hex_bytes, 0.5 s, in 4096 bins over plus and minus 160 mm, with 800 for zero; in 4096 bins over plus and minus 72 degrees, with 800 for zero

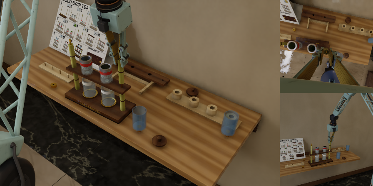R -78 668 1038, 10 99 14, 82 0 -57, 21. Base. Camera 957, 0 63 78, 100 0 0

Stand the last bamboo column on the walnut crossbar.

7D27FF912800800800EFE800800800
